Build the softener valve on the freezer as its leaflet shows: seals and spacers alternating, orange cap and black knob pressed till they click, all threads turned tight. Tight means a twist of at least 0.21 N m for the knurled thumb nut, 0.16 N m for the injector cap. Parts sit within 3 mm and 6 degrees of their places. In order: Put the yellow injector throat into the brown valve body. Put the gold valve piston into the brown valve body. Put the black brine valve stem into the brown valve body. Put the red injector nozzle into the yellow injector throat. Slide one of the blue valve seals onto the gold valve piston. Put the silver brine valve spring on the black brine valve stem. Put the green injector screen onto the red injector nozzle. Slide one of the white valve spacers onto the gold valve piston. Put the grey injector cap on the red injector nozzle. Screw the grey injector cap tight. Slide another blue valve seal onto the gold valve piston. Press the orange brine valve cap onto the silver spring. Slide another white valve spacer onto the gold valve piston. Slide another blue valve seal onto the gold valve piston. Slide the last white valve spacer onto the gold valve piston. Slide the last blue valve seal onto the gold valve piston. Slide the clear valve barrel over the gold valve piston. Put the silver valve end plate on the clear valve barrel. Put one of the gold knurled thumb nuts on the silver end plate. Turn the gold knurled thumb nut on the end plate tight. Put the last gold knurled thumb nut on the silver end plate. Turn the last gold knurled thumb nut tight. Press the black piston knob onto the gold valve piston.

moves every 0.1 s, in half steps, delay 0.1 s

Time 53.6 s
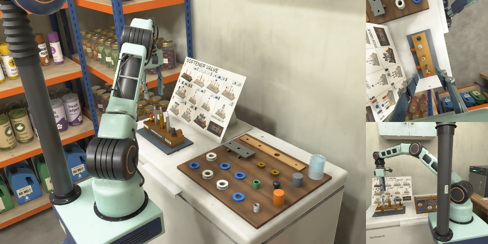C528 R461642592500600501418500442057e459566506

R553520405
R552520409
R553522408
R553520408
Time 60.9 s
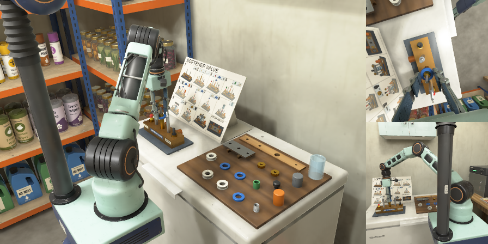C528 R466665587500600500418500442038e465565504

R500550500
R500546500
R500538500
R500526500
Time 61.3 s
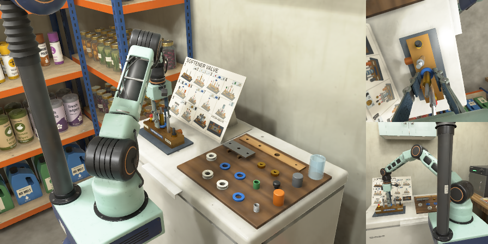C528 R466675587500600500418500442038e466569507

hold
R500502500
hold
hold
R500502500500500500515
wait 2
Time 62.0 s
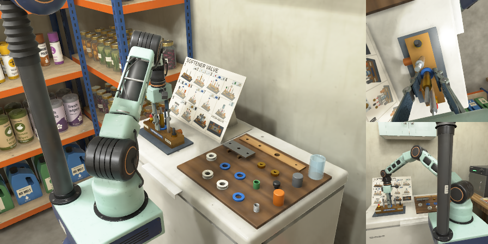C528 R466677587500600500418500442038e466570508

hold
hold
hold
hold
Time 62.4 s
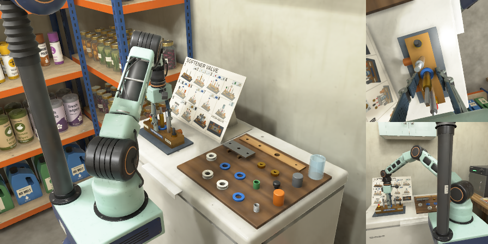C528 R466678587500600500418500442053e466571508

hold
R500488500
R500470500
R500442500
R500416500
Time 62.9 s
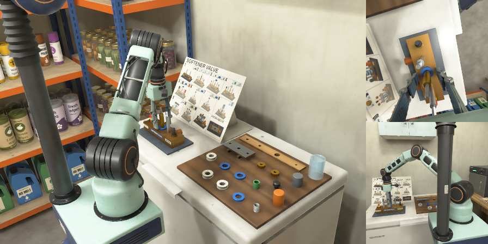C528 R466673587500600500418500442054e466569507

R499398502
R500394500
R507400490
R518412471
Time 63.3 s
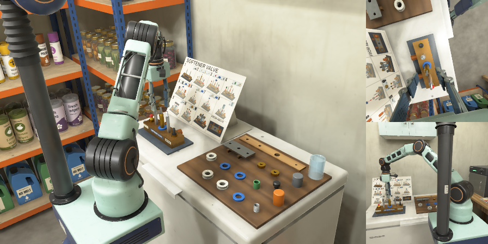C528 R466651587500600500418500442054e464562502

R533446447
R549486424
R555514412
R558522409
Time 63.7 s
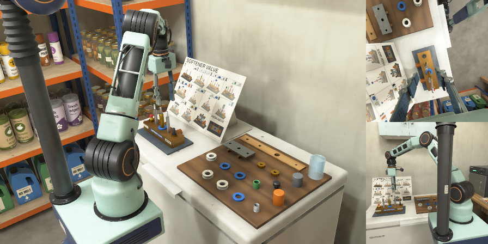C528 R474642573500600500418500442054e466552491

R557524410
R558526409
R558524409
R555522412
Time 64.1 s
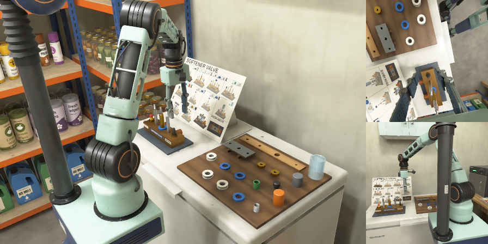C528 R487648553500600501418500442054e469543476

R557524410
R558524409
R557524410
R557524410
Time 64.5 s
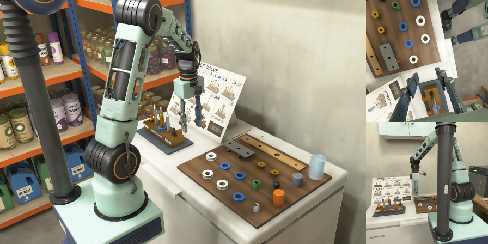C528 R499653533500600500418500442054e469539465

R557524410
R557524410
R557524410
R557524410
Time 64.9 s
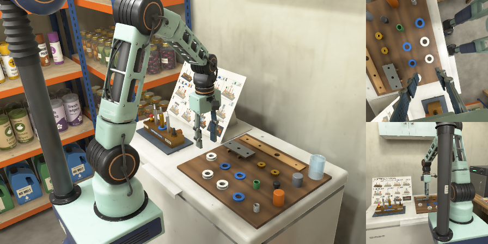C528 R511659513500600500418500442054e470536457

R557524410
R557524410
R558526409
R557526410
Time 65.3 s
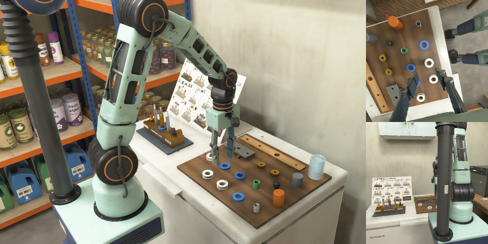C528 R524664493500600500418500442054e473536451

R557524410
R558524409
R555524412
R553526415
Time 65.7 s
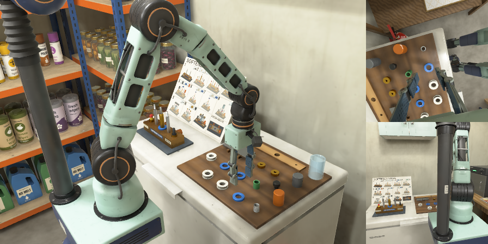C528 R536670473499600500418499442054e479538447

R543528432
R527528455e527512497
R515522476
hold
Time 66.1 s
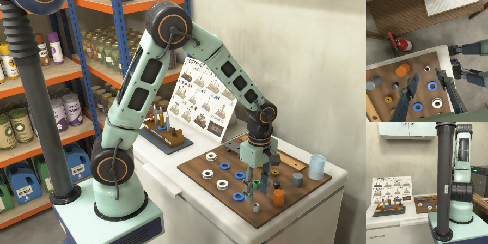C528 R544676459499600500418499442054e487541443

hold
hold
hold
hold
